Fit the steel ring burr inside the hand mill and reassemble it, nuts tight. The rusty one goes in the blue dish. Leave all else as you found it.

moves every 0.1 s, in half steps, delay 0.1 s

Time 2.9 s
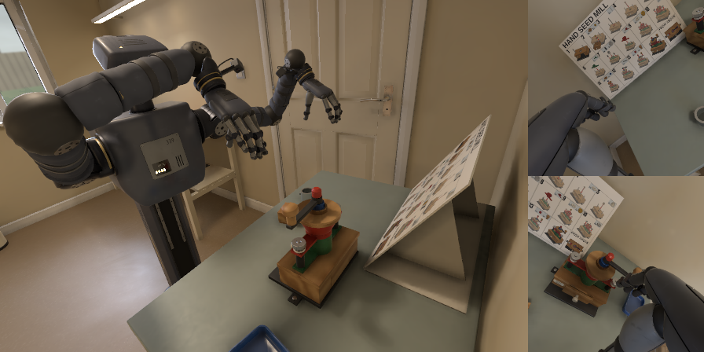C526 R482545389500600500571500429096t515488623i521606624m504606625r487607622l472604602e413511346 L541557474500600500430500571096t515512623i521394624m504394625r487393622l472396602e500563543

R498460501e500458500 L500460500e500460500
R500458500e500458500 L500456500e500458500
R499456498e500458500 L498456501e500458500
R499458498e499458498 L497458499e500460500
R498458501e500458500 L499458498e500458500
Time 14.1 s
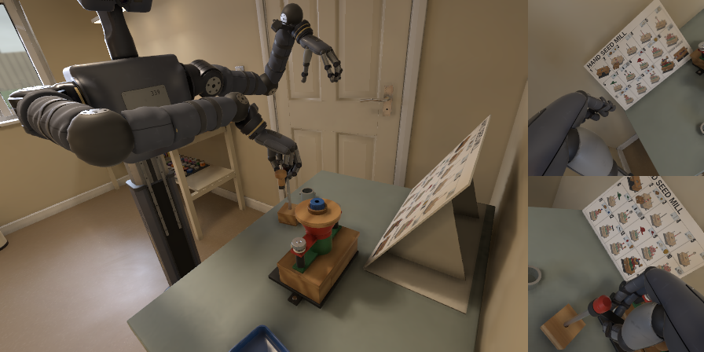C526 R505577409501600498598498481010t515534624i523559626m506558625r490543556l478542551e430523351 L541526474500600500430500571096t515512623i521394624m504394625r487393622l472396602e499532543

hold
R500506500500496500500
R499516498502494499500
R498526494506494498500
R498530489511494498500
R496526483513496498500
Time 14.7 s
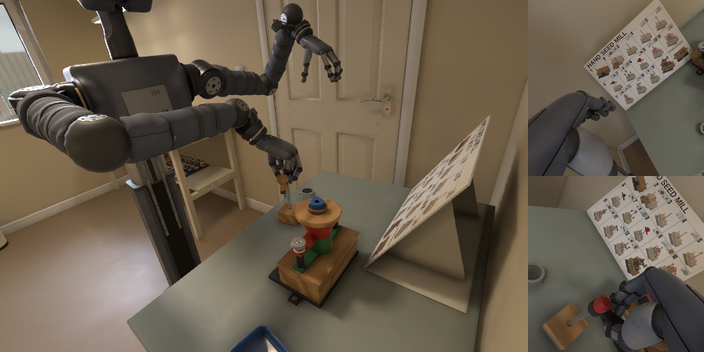C526 R505581408502600501599498485010t515534624i523559626m506558625r490543556l478542551e428525349 L541526474500600500430500571096t515512623i521394624m504394625r487393622l472396602e499532543

R497516481514500496500
R497508488
R497502495504500499500
hold
hold
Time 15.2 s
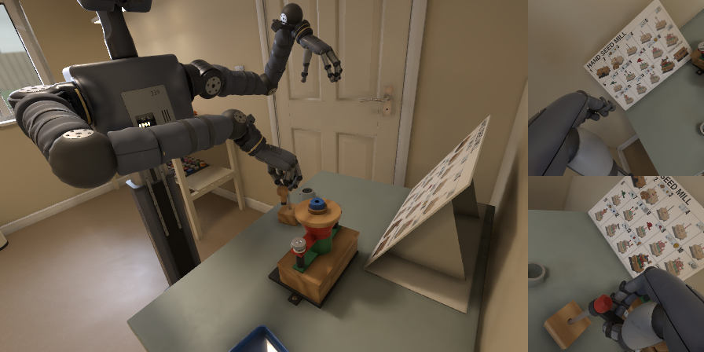C526 R504585406503600509599498485010t515534624i523559626m506558625r490543556l478542551e423530345 L541526474500600500430500571096t515512623i521394624m504394625r487393622l472396602e499532543

Rt500506498i500497498m500497499
R500500500t500502500i500499500m500499500
Rt500499500i500501500m500501500
Rt500498500i500502500m500502500
Rt500497500i500503500m500503500
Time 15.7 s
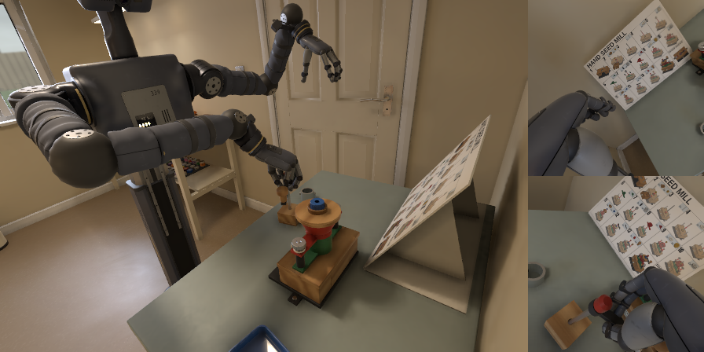C526 R504585406503600509599498485013t515532624i524560626m506560626r490543556l478542551e423530345 L541526474500600500430500571096t515512623i521394624m504394625r487393622l472396602e499532543

Rt500496500i500504500m500504500
Rt500491500i500510500m500511500r500499502l500498503
Rr500498506l500499503
Rr500499504l501498505
Rl501499503
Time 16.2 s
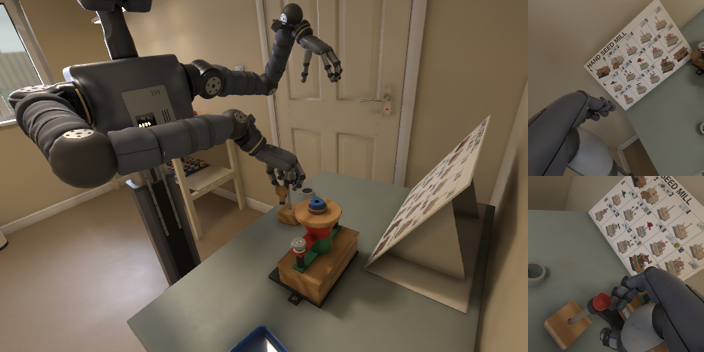C526 R504585406503600509599498485033t515523624i524571626m506571626r490541561l478540554e423530345 L541526474500600500430500571096t515512623i521394624m504394625r487393622l472396602e499532543

Rr500500502
Rl500500502
R500496500r500500502
R500482500r500500502l500500502
R500464500r500500502l500500502
R500440500
R500428500r500499501
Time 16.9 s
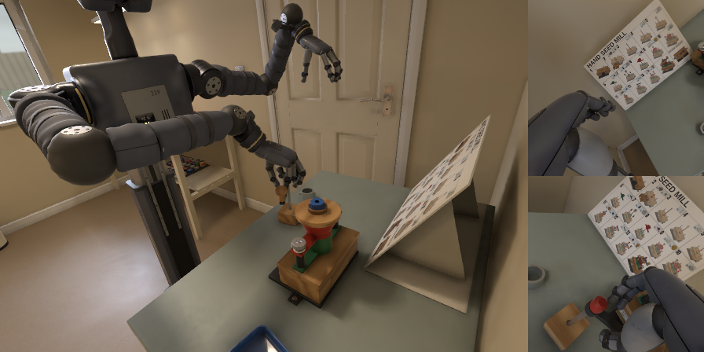C526 R504579406503600509599498485034t515522624i524571626m506572626r490541564l478540559e424526345 L541526474500600500430500571096t515512623i521394624m504394625r487393622l472396602e499532543

R498448501r500499501l501499501
Rr500499501
hold
hold
hold
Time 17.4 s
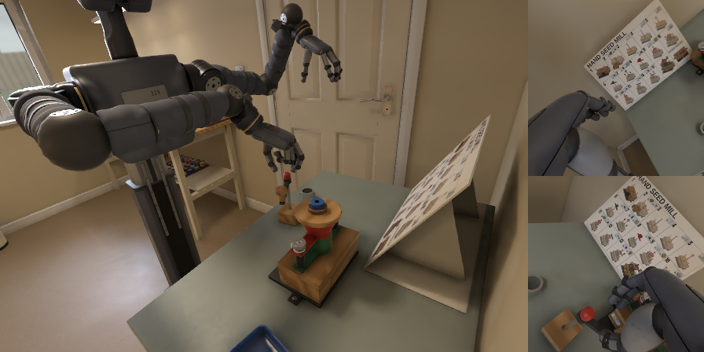C526 R504571406503600509599498485034t515522624i524571626m506572626r490540566l479539560e424522344 L541526474500600500430500571096t515512623i521394624m504394625r487393622l472396602e499532543

hold
Li499500500m500507500r500502500
Li497500500m500533494r500520501l501508504
Li495500500m501555473r501551487l503537506
Lm502549457r502561457l507560486
Li497500500m502525462r502539448l506551460
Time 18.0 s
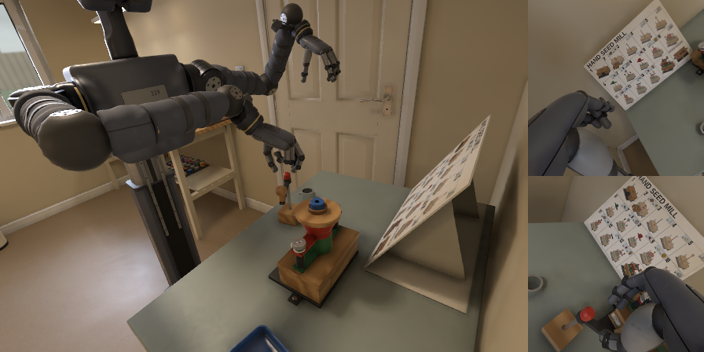C526 R504571406503600509599498485034t515522624i524571626m506572626r490540566l479539560e424522344 L541526474500600500430500571084t515512623i518395624m504431616r488421621l473411608e499532543

Lm501507480r502513465l507523456
Lm500502493r501501488l501504475
Lm500500495l500500492
Lm500500496r500500498l500500498
Rt500497501i499505501m499496497 Lr500500498l500500498
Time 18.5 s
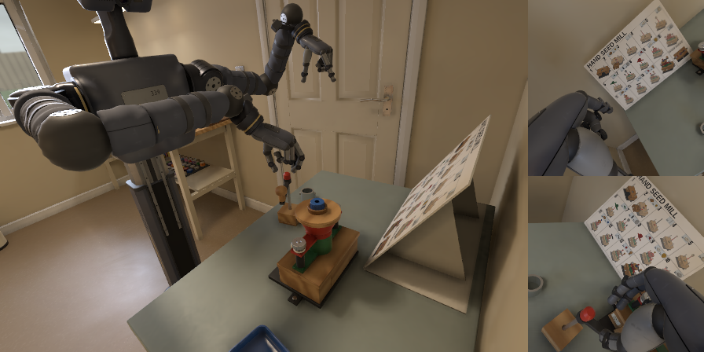C526 R504571406503600509599498485034t515522624i524571626m506572626r490540566l479539560e424522344 L541526474500600500430500571072t515512623i515395624m506456576r490460569l479462563e499532543

Rt500486502i497516502m499483486 Lr500500498
Rt500475500i495527500m499474469 Lr500500498l500500498
Rt500472498i494527497m500478461
Rt500480497i494517496m501491470 Lr500499499
Rm501499482
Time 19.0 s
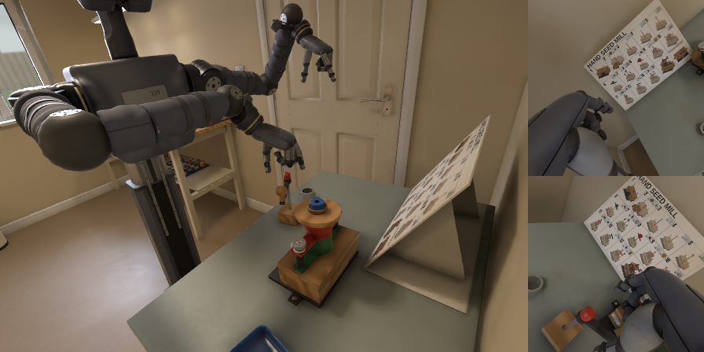C526 R504571406503600509599498485064t515494625i518602625m505543587r490540566l479539560e424522344 L541526474500600500430500571072t515512623i515395624m506457574r490460566l479461560e499532543

Rm501500492
Rm500500496
hold
hold
L502504499498498501500
L504508495497498502500
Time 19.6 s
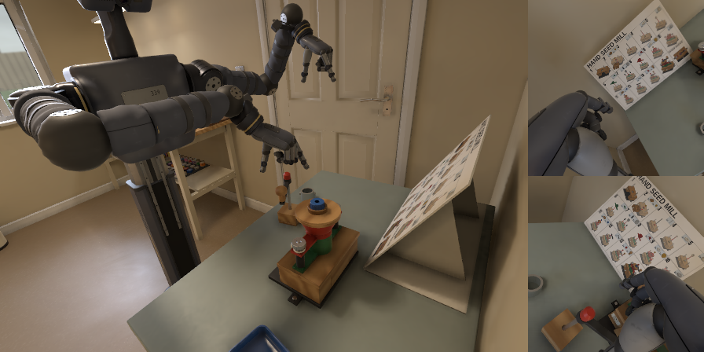C526 R504571406503600509599498485072t515488623i515606624m506544575r490540566l479539560e424522344 L541526474500600500429500571072t515512623i515395624m506457574r490460566l479461560e499532543

L507512493496496505500e504514492
L509516492494496506500e505518489
L511520488491494508500e502522492
L512524482489494509500e504524488
L512526478489494509500e508528480
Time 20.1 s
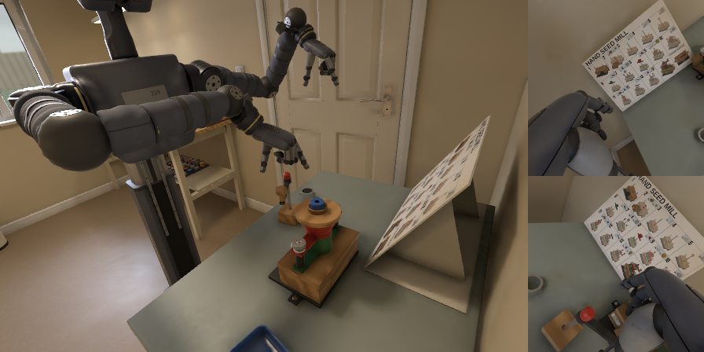C526 R504571406503600509599498485072t515488623i515606624m506544575r490540566l479539560e424522344 L543530471494600494427500568072t515512623i515395624m506457574r490460566l479461560e500537541

L514530471491494511500e510530479
L515532464489494512500e511530476
L513534455487494513500e513532470
L513534448487496513500e516534466
L510534438489496512500e518532459
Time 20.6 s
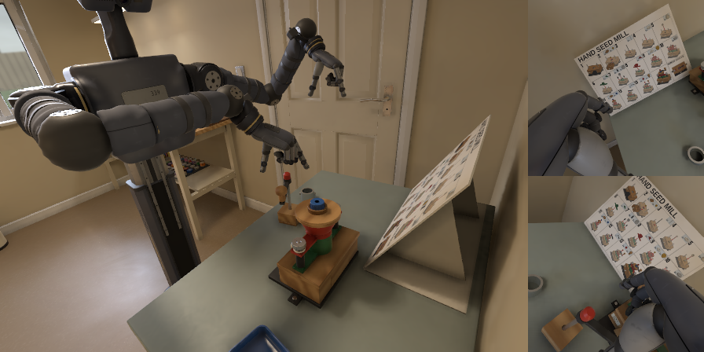C526 R504571406503600508599498485072t515488623i515606624m506544575r490540566l479539560e424522344 L547538462484597483423498564072t515512623i515395624m506457574r490460566l479461560e503545534

L507532428489498512500e521530455
L505530420489500512500e523528448
L500526413491502511500e526526445
L496520407492502510500e528520441
L491516400493504507500e530512437
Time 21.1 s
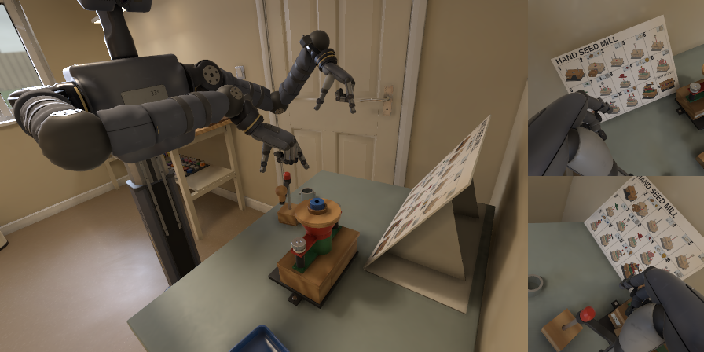C526 R504571406503600508599498485072t515488623i515606624m506544575r490540566l479539560e424522344 L548546443473593476424495564072t515512623i515395624m506457574r490460566l479461560e508550523

L485510397494506506500e529506435
L480504398495506503500e530500432
L479500399497506499500e529492435
L475498401499508498500e529484435
L473494405501508497500e527478439
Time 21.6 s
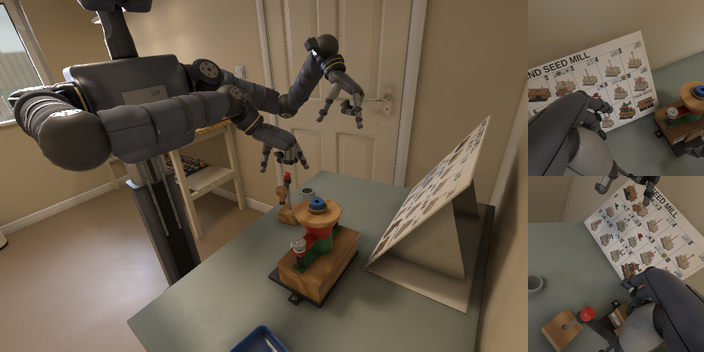C526 R504571406503600509599498485072t515488623i515606624m506544575r490540566l479539560e424522344 L543548414468591475428494569072t515512623i515395624m506457574r490460566l479461560e518550502

L470490412501506494500e523476441
L471488421502506492500e521472445
L471488428502506492500e519470449
L474488436503504491500e516468456
R500498500 L477490443503504491500e513468458
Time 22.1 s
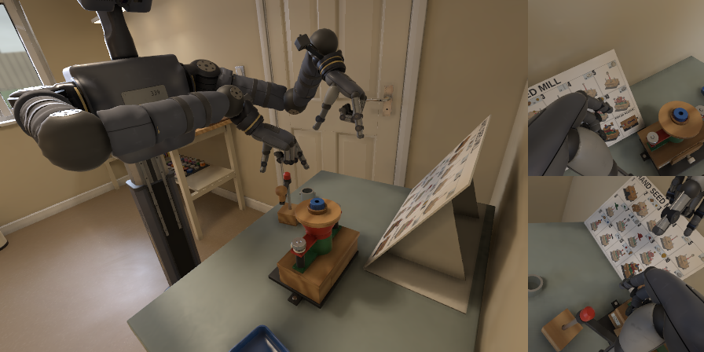C526 R504571406503600509599498485072t515488623i515606624m506544575r490540566l479539560e424522344 L536546392471593479432496573072t515512623i515395624m506457574r490460566l479461560e524542487

L481490453503504491500e510470465
L483490461502502492500e509472470
L486490468502502492500e508472476
L489494476502502492500e505480482
L493496483e503486486
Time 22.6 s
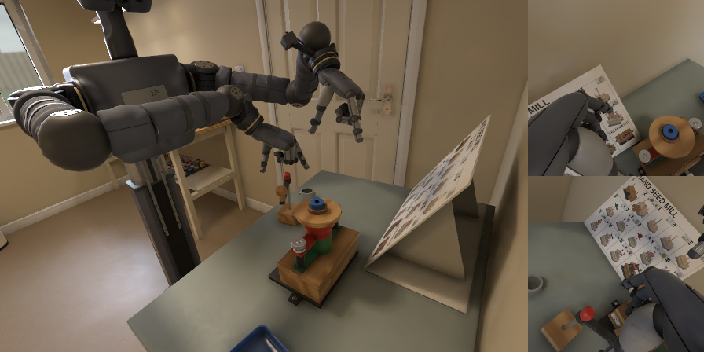C526 R504571406503600509599498485072t515488623i515606624m506544575r490540566l479539560e424522344 L532543381478596483434499575072t515512623i515395624m506457574r490460566l479461560e526535479

L495496489501500497500e502490492
hold
hold
hold
R485498474502508499500t500508502i500492502 L500514500t500492501i500513501
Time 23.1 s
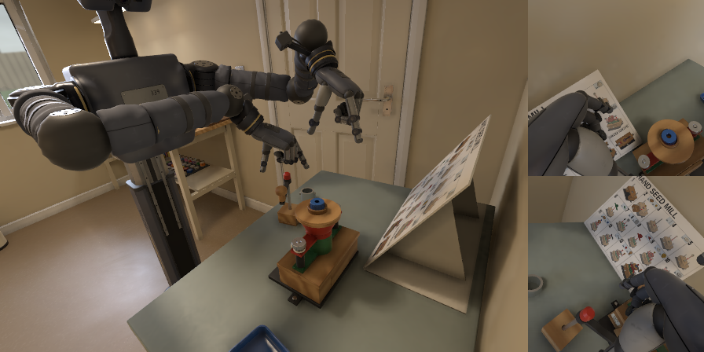C526 R504571406503600509599498485072t515488623i515606624m506544575r490540566l479539560e424522344 L531543379480597483434500575072t515512623i515395624m506457574r490460566l479461560e526533478

R472498444506518498500t500511501i500489501 L500532500t500488501i500516501
R465498411511526498500t500513501i500488501e433516446 L499550498t500487501i500514501
R466496391514532496500t500510500i500488500 L496560498t500488500i500513500
R479496377512530497500t500510500i500487500 L497570499t500487500i500512500
R495496376511524498500t500511500i500488500 L500574500t500487500i500504500
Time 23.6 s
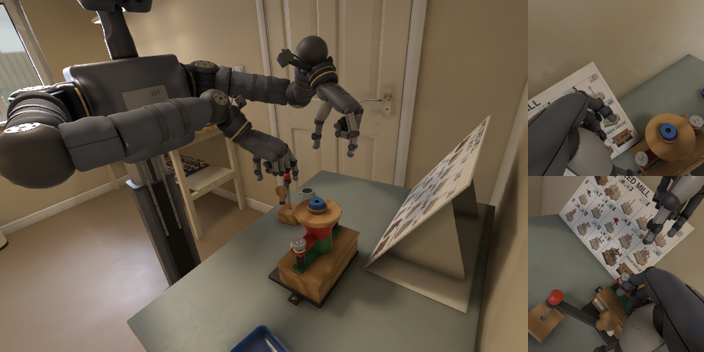C526 R497570386509598515594497465047t515504625i515588625m506544575r490540566l479539560e407524332 L531554379480597483434500575043t515495624i515417625m506457574r490460566l479461560e525540481

R515498377509520499500t500510500i500495500 L501576502t500499500i500501500
R527502379507520500500t500503500 L501576502t501486499i502517498m500500499r500500499l500499498
R532516385506520498500t500502500i500494500m500500499r500500499l500501499 L500572500t500499500i500503500m501500500r499500500l500500499
R526534399506518498500i500497500r499500500 L500564500t500499500i500501500m500500501
R516548434t500503500 L500550500t500502500i499493500m500500501r500500501l500500501
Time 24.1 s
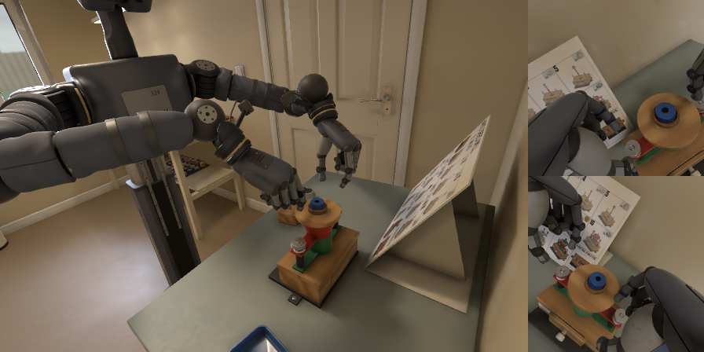C526 R503572355513597521586500448032t515513625i515577626m506544574r490540565l479539559e399526328 L531574379480597483434500575026t515483624i516427625m507457574r490460566l479461559e522548485

R507552471502504499500t500504499i500497499 L500536500
R501536494t500502500i500501500m500500501r500500501 L498520501e499502506
R500514500499500498500i500501500l500499501
hold
hold
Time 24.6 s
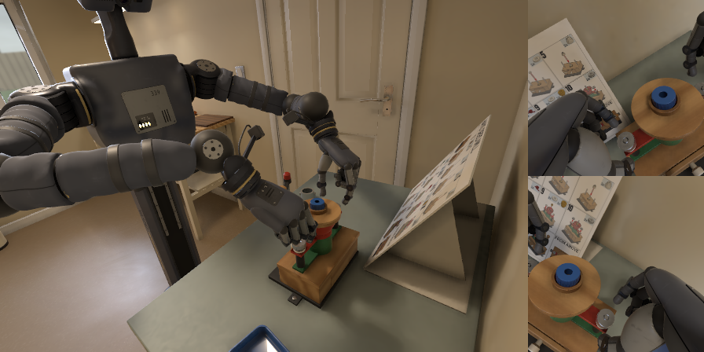C526 R504581348514597522584500446029t515516625i515577625m506544574r490540566l479539560e399530328 L531581379480597483434500575029t515483624i515423625m506457575r490460566l478461560e521549486

hold
hold
R499516503 L498514501
R496532505 L494528502499502498500
R491530508 L488528508
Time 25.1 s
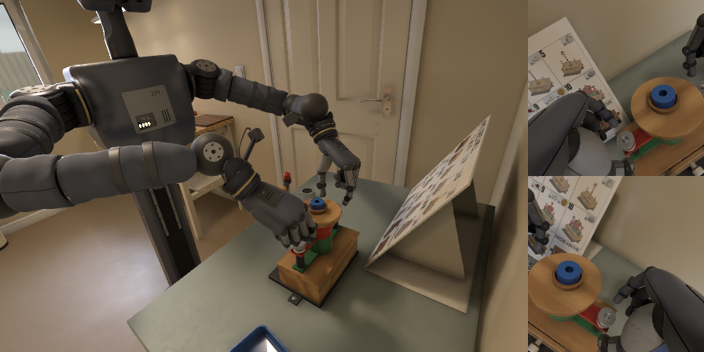C526 R504584349514597522584500446029t515516625i515577625m506544575r490540566l478539560e399532329 L530583379481597483435500576029t515483624i515423625m506457575r490460566l478461560e521550486

R487518513 L487516513500500500500
R492506524 L494506523
R499502534 L499504534i500502501
R490500540 L488502537i500505501
R474500534i500494500 L473500532i501508500
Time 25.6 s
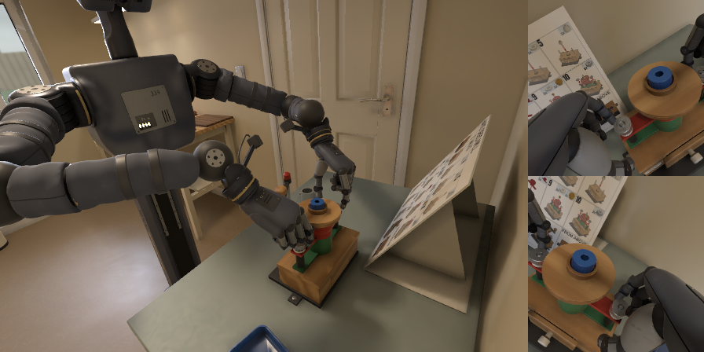C526 R503586355514597522584500446032t515516625i515582625m506544575r490540566l478539560e399533329 L529586385481597483434500575032t515484624i514417626m506457575r490460566l478461560e520550493

R463500513i500492500 L463496513i501508500
R462500489i500492500 L459496489i502508500
R468500470 L468498470i501502500
R482502459i499498500 L482500462
R507502460i499502500 L507500464i500497500
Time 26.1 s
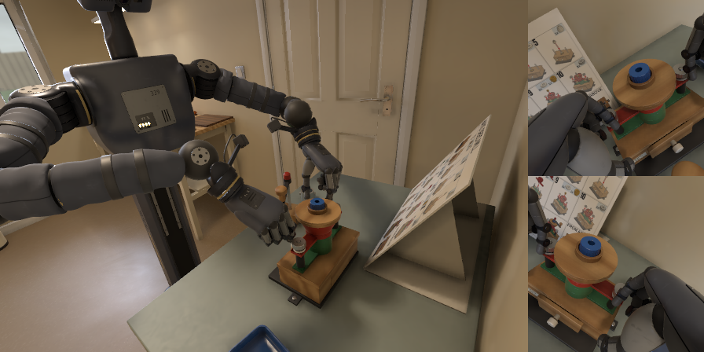C526 R495586353514597522584499446026t515516625i516572625m506544575r490540566l478539560e392533326 L521585383481597483435500576027t515484624i516426625m506457575r490460566l478461560e519552490

R526500471i499503500 L526500473
R534498494i499504500 L536500493i499496500
R538498513i499506500 L537500512i499497500
R533498531i500507501 L534500530i498496500
R524498547i501505500 L526502543
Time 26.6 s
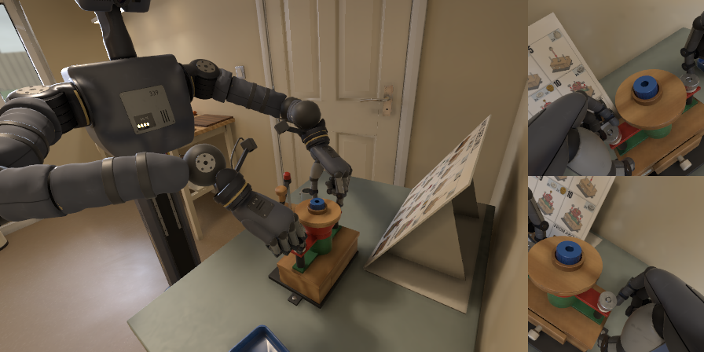C526 R501586349514597522583500445029t515517625i513578625m506544575r490540566l478539560e395533328 L527585380481597483435500576031t516483624i516419626m506457575r490460566l478461560e520552487

R502498549i502499500 L501502548i498504499
R476498540i502495500 L474500537i499507499
R461498509i501496500 L459496508i500505500e499496510
R461500485 L463498484i501502500
R472502468i499499500 L472500468
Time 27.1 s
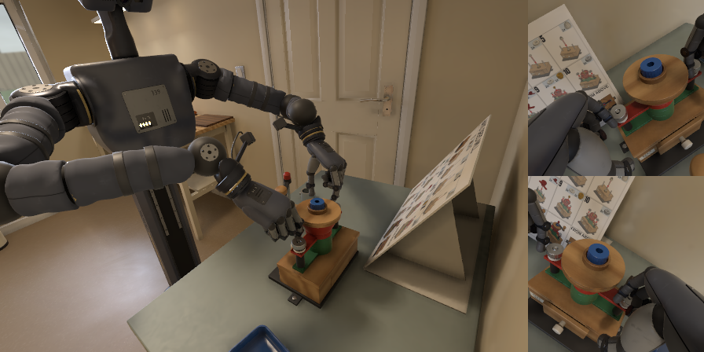C526 R498586357515597522584499446029t515516625i516577625m506544575r490540566l478539560e397533328 L525585388481597483434501575029t515484624i514424625m506457575r490460566l478461560e519550495

R485504459 L485500462i501498501
R506502458i498503500 L506500462i501496501
R525502465i498506500 L525502469i500494501
R537502487i498508501 L536502488
R541500511i499508501 L541502511i499494500
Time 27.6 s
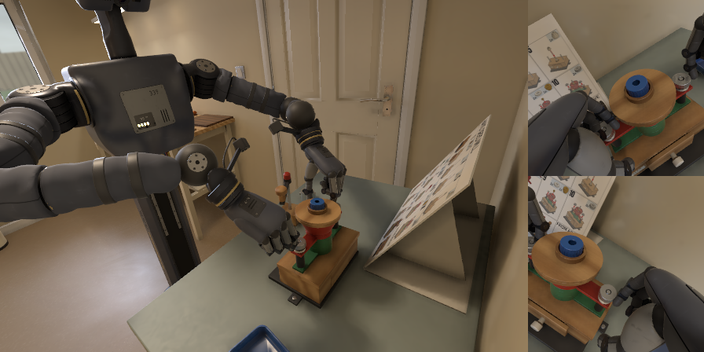C526 R498586348514597522584500446028t515516625i514575625m506544575r490540566l478539560e394532327 L524585379481597483435500576028t516483624i516425626m506457575r490460566l478461560e520552487

R534498530i500506501 L536502529i499495500
R522498543i501502500 L523502542
R498498544i502498500 L498500544i498503500
R476498533i502496500 L476498535i499507500
R462498508i501496500 L462496508i500506500
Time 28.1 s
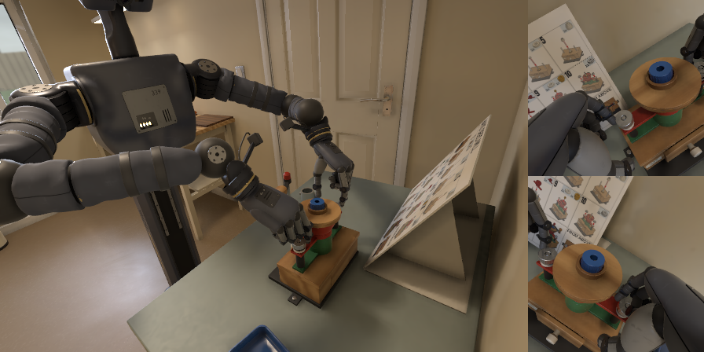C526 R501586357514597522584500446032t515516625i515582626m506544575r490540566l478539560e398533329 L528585388481597483434500575031t516484624i514419626m506457575r490460566l478461560e520550495

R462500487i500495500 L462498487i501505500
R473502470i499496499 L470500469
R484502458 L481502460
R504502455 L504500459
R523502463i498505500 L524502467i500497500
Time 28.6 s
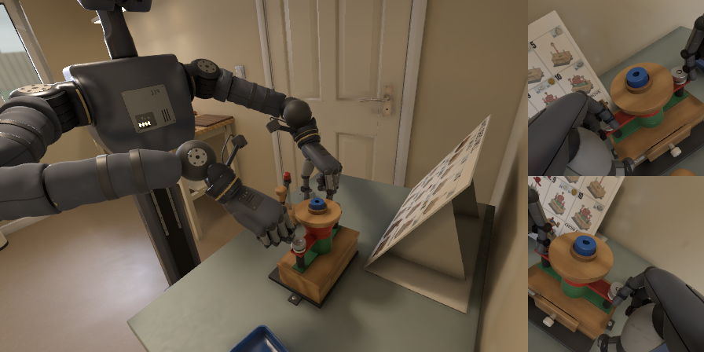C526 R495585351514597522584500446026t515516625i516572624m506544575r490540566l478539560e392532326 L521585381481597483435500576027t515484624i515427625m506457575r490460566l478461560e519552488

R538502489i498507501 L539502491i500495500
R542500508i499506501 L540502509
R533498509i500504501 L535500510i499496500
R526496502 L526500502i498500500
R513496498i501499500 L512498499
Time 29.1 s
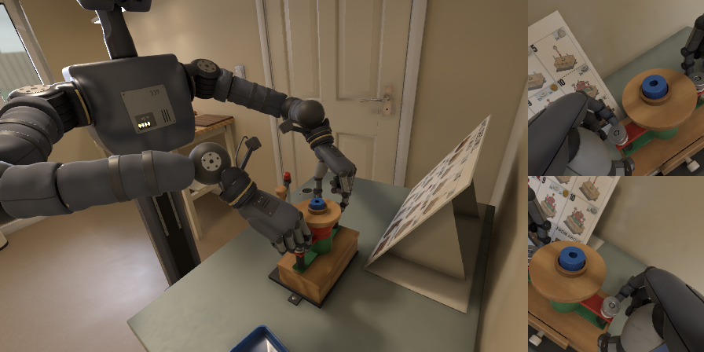C526 R503586349514597522584500446030t515517625i514580626m506544575r490540566l478539560e397532328 L529585380481597483435500576030t516483624i515420625m506457575r490460566l478461560e520551487

Ri501498500 L502498496i500502500
R497500495i501498500
Ri500498500 L498500497
L498500501
R494500506 L493502504
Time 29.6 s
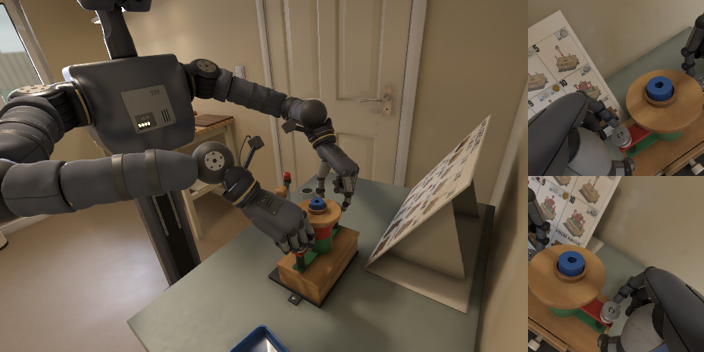C526 R504586349514597522584500446029t515516625i515578626m506544575r490540566l478539560e398532329 L530585379481597483435500576029t516483624i515422625m506457575r490460566l478461560e520551486

R491500511 L489502512
R493500522 L493502522
R498500533 L498500533e503488534
R490500540500500500500 L489500538i500505500
R477500537i501493500 L474500534i500508500
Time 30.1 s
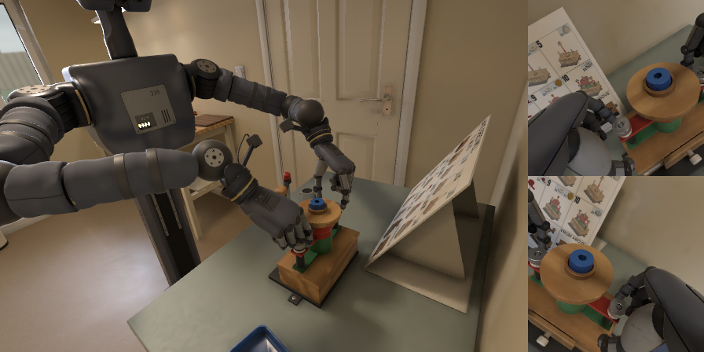C526 R503586353515597522584500445032t515516625i514584626m506544575r490540566l478539560e398533329 L529585384481597483434501575032t516483624i514416625m506457575r490460566l478461560e520551491

R463500517i501490500 L461500514i501511499
R458500492i501488499 L457498490i502511499
R466500467i500491499 L463498469i502507499
R480502456i499497499 L478498459i502502500
R505502461i499500500 L505502461i500498501
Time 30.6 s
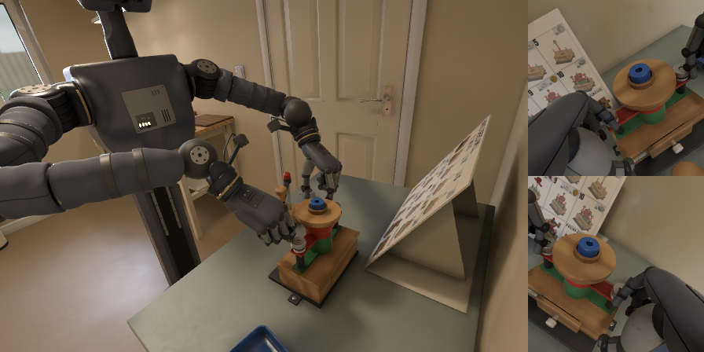C526 R495586352515597521584499446026t515516625i516572625m506544575r490540566l478539560e392533326 L521585383481597483434500575027t516484624i516428624m506457575r490460566l478461560e519552490

R527500475i499503500 L528502474i500496501
R536498496i499505501 L536500496i499496501
R533498514 L535498513i499496500
R527498530i501505501 L530498528
R522498543i502502500 L523500542
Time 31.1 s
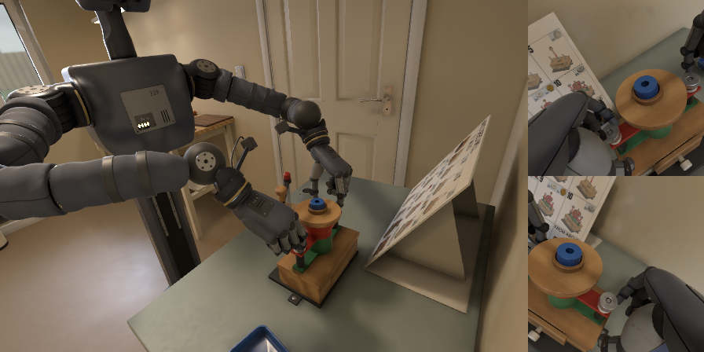C526 R501586349515597522583500445031t515517625i513581626m506544575r490540566l478539560e397532328 L527585380481597483435500576031t516483624i516418626m506457575r490460566l478461560e520551488

R501498548 L501500545
R477498542i502495500 L477500537i499508500
R462498511i501495500 L460496512i500508500
R460500486i500496500 L458496487
R471502467 L470500469i501501500
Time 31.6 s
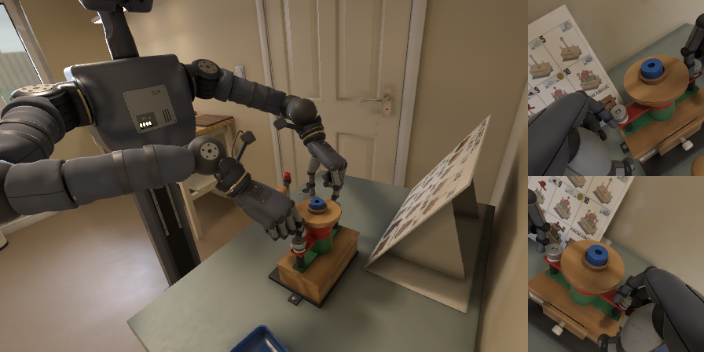C526 R498585357515597521584499446029t515516625i517577626m506544575r490540566l478539560e397533328 L525585388481597483434501575028t516484624i514424625m506457574r490460566l478461560e519551495

R485504459i498501500 L484502461
R505504461i498504500 L506502462i501497500
R525502469i498506500 L524502472i500495500e506494472
R537500487i498508500 L538500492i500496500
R540500509 L539502512
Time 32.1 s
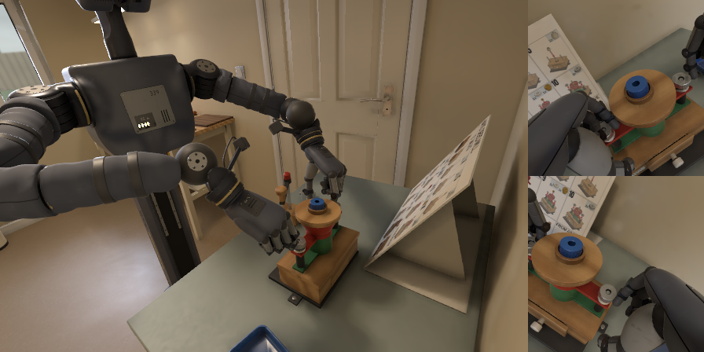C526 R498586348514597522584500445028t515517625i514575625m506544575r490540566l478539560e394532327 L525585379481597483435500576029t516483624i516423625m506457575r490460566l478461560e520552486

R532498529i499506500 L532500529i499498500
R519498543i501503501 L519500543
R498498544 L497500543i499504500
R478498536i502495500 L474500534i499508500
R463498510i501493500 L461498509i500509500
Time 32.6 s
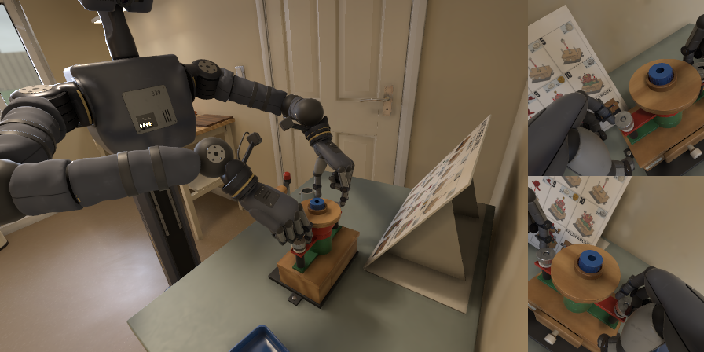C526 R501585357514597521584500446032t515516625i515583626m506544575r490540566l478539560e398533329 L528585387481597483434500575031t516484624i514418625m506457575r490460566l478461560e520550494

R462498487i501493500 L459498489i501508500
R469500468i499493500 L466498470i502504500
R480502456i499497499 L478500459
R502504456i498501500 L501502458i501497501
R526502466i498504500 L523502470i500497500
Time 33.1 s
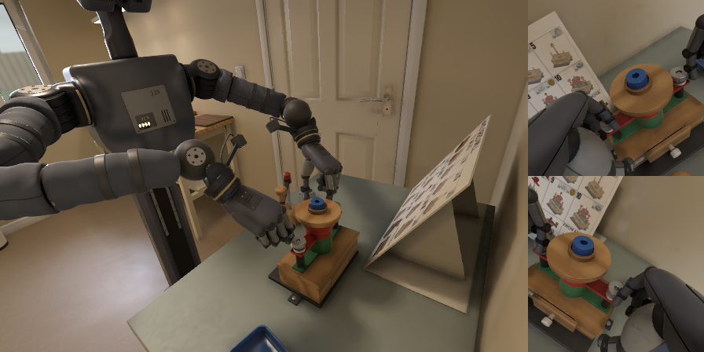C526 R495585350515597522584500446027t515516625i516573625m506544575r490540566l478539560e391532326 L522585380481597483434500576027t516484624i515426625m506457575r490460566l478461560e519552488

R538498492i499504500 L536500496i500497500
R536498514 L536498514
R527496530 L527498530i499499500
R519498543 L518500541
R498498544i502496501 L498500544
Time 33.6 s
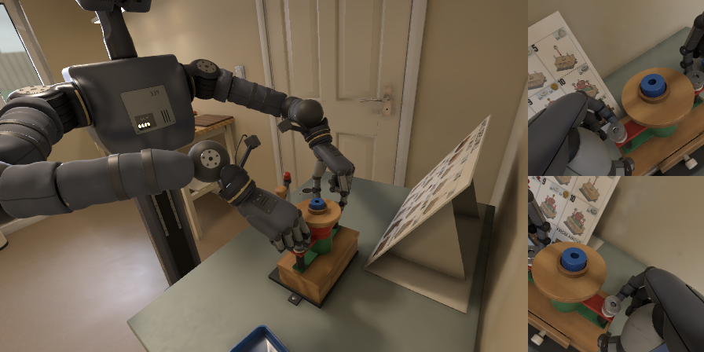C526 R503585352515597522584500445032t515517625i513582625m506544575r490540566l478539560e398532329 L529585382481597483435500576033t516483624i515416626m506457575r490460566l478461560e520551490

R476498540 L477500537i499509499
R462498515i502492500 L461498514i500510499
R459500489i501492499 L456498488i501510500
R467502469i500495499 L466500470i501503500
R481504457i499499500 L481500460i501500501e502504463
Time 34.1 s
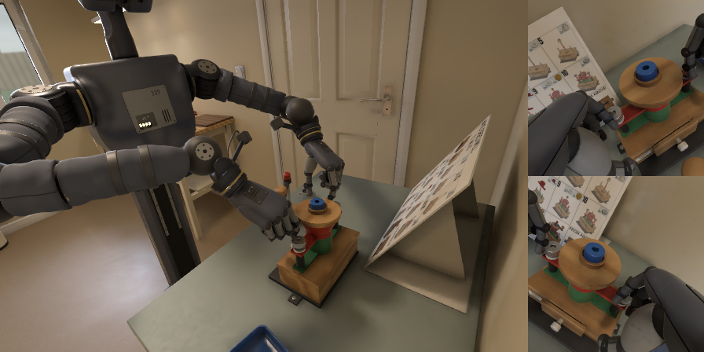C526 R496585355515597521584499446027t515516625i517572625m506544575r490540566l478539560e393533327 L522585385481597482434501575027t516484624i515427625m506457574r490460566l478461560e519552492

R505502461i498502500 L506502465i501497500
R526500473i499504500 L526500473
R536500496i499504500 L536500496i500496500
R535498513i499505501 L535498513i499497500
R530498531i500505501 L532500529
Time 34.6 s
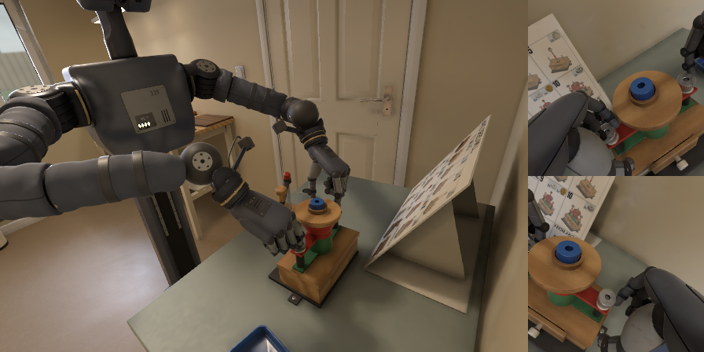C526 R500585348514597522583500445029t515517625i514577625m506544575r490540566l478539560e396532328 L526585379480597483435500576030t516483624i517421625m506457575r490460566l478461560e520551487

R520500544 L522502541i498501500
R499500546i502498500 L499500546
R475498538i502495500 L475498538i499508500
R460498512i501495500 L459498510i500507500
R460500486i500494500 L460498486i501505500
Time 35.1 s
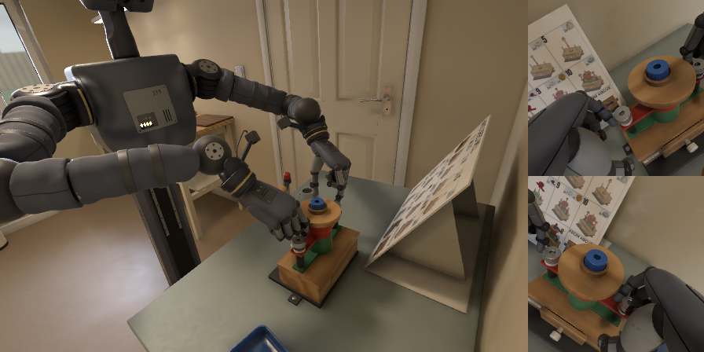C526 R499585357515597521584499446030t515516625i516579626m506544575r490540566l478539560e396533328 L526585388481597482434501575029t516484624i514423625m506457575r490460566l478461560e519550495

R472502468 L470500469i501501500
R482504459i499499499 L484502461i501498500
R504504459501502502500i498503500 L506502462i501497500
R523502470i499504500 L524502472i500495501
R536498493 L536500493
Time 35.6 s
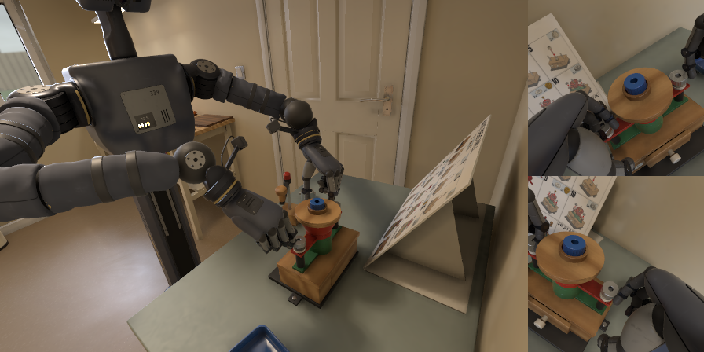C526 R497585349514597522584500445028t515516625i515576625m506544575r490540566l478539560e393532326 L523585379481597483435500576028t516483624i516425625m506457575r490460566l478461560e519552486

R538498511 L537500509i499497500
R530498509 L532498508
R522500500 L523498499
R518500495 L514500488i499502500
R514500493 L505500482i500501500
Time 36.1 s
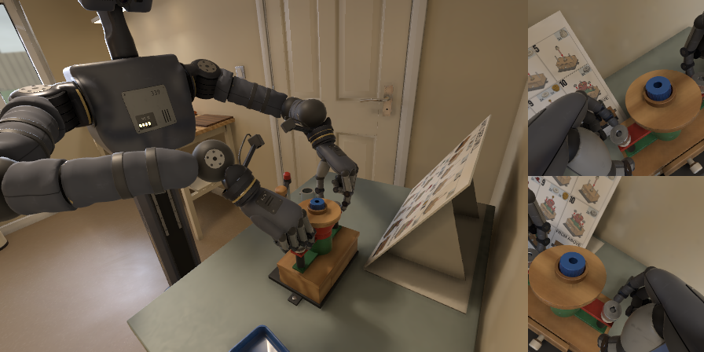C526 R504585349514597522584500445029t515517625i515577625m506544575r490540566l478539560e398532329 L530585379480597483435500576030t516483624i515421625m506457575r490460566l478461560e520551486

R508500494 L501500487i500501500
R504500499
hold
hold
Rt500506500i500496500 L501500502t499496500i500504500
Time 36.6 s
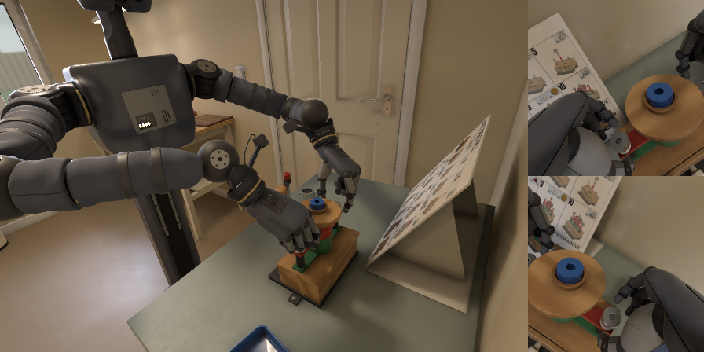C526 R506585348514597522584500445029t515517625i515577625m506544575r490540566l478539560e400532330 L530585377481597483435500576029t516483624i515422625m506457575r490460566l478461560e520552484

R498500501i500495500 Li500505500
Rt500506500i500495500 L501500502t499496500i500505500
Rt500505499i500495500 Lt500496500i500505500
R500498500t500505500i500495500 Lt500496500i500505500
Rt500504500i500495500 Lt500496500i500506500
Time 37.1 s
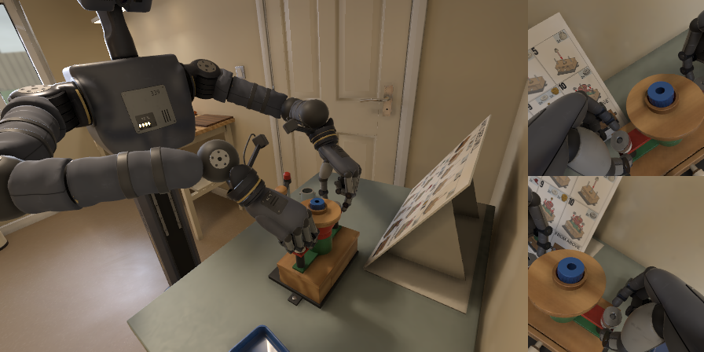C526 R506585349514597522584500445018t515524624i515571625m506544575r490540566l478539560e400532330 L531585377481597483435500576021t515478624i515429626m506457575r490460566l478461560e520552484

Rt500504500i500495500 Lt500496500i500506500
Rt500505500i500495500 Lt500496500i500506500
Rt500505500i500495500 Lt500496500i500501500
Rt500503499i500497499m500500499r500500499l501500499 Lt500496500
Rt501507498i501493498m500500497r500501498l501501498 Lt500499500i500504499
Rt501511496i502489496r500500497l501500497 Lt500496499i501509498m500500499r500500499l500500499
